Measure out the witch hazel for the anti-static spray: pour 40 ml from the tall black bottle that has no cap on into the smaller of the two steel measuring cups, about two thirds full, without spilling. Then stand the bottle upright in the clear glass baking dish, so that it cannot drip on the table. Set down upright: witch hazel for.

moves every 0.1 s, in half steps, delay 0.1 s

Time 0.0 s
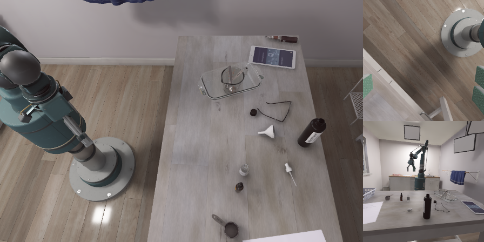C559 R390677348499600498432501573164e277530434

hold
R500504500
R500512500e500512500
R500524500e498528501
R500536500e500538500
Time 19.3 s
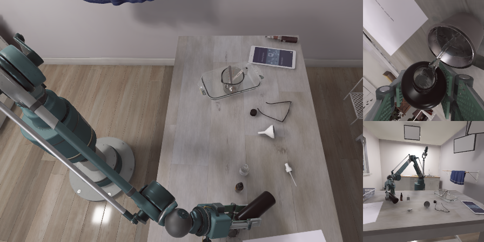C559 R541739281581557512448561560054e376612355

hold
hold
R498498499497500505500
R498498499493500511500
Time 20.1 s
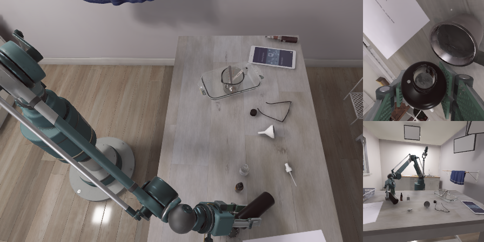C559 R540739280576564509443560556054e376611357

hold
hold
hold
hold
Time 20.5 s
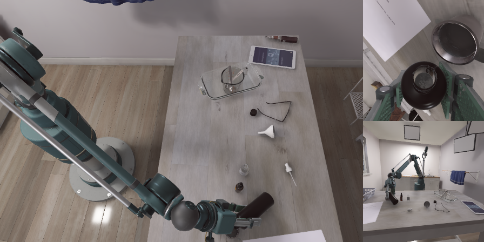C559 R540739281573568507440559555054e376610359

hold
R498492499497500505500
R498484499491500510500
R496468499488500515500
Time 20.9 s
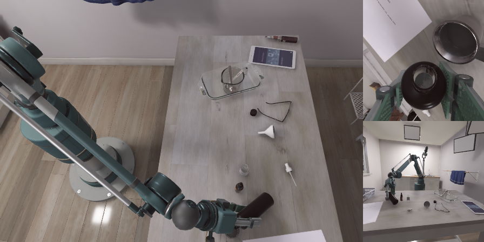C559 R540738280571570506439558553054e376609359

R495452497484500521500
R492432498481500524500
R493418502479498523500
R491404510479492517500
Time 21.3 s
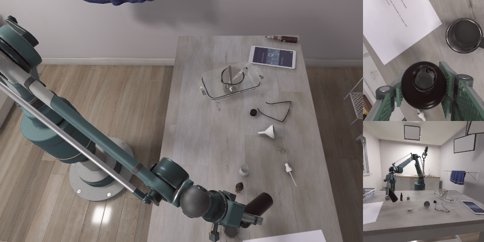C559 R539727280558581497429553545054e374605365

R492398523481486509500
R490402539482482504500
R486412554481480501500
R482432574481476501500
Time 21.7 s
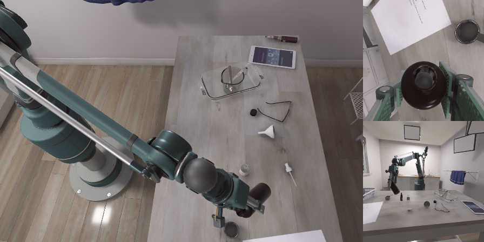C559 R537705286551585490419552529054e368597374

R478450589481474501500
R476468597479474501500
R475476603481474503500
R475482603482472504500
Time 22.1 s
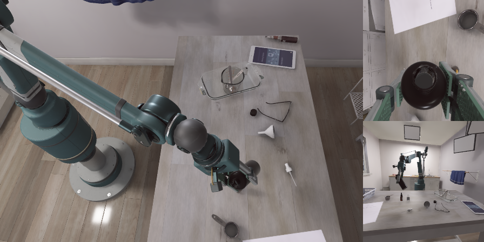C559 R532695306552584486415553503054e357587387

R477486602482472504500
R477488603482474506500
R477488603482474506500
R476488605482474506500
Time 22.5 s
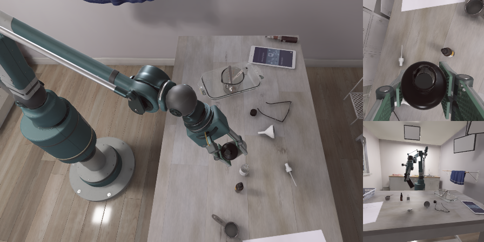C559 R526693329552584483415548478054e347580398

R479492604482474506500
R483494605482474506500
R481494605484474506500
R483494605484472506500
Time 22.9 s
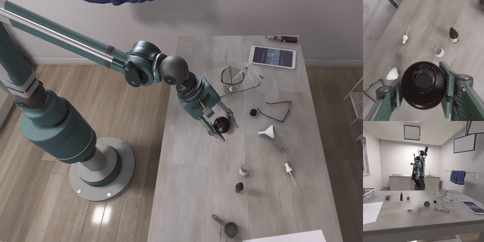C559 R521691352552583480420539455054e338576408

R483496603484472504500
R484498606484474504500
R483498605484474506500
R484500606484476506500
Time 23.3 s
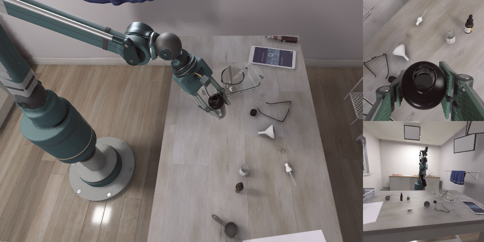C559 R518690375553582478430528435054e330573415

R486502606484476504500
R488504607484476504500
R488504607486476505500
R490508607488478505500
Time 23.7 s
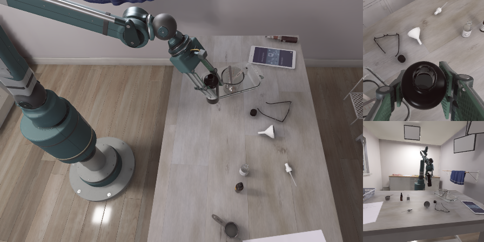C559 R514691399555580475442515420054e325572420

R491512605488480505500
R491518605491482504500
R491524603493486502500
R494530602495488503500
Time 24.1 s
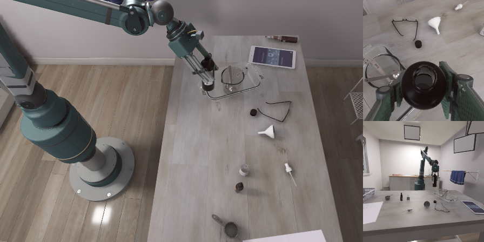C559 R512694422556579474453505412054e324572424

R494534600497490503500
R494538594499494504500
R494538585501496502500
R495532565
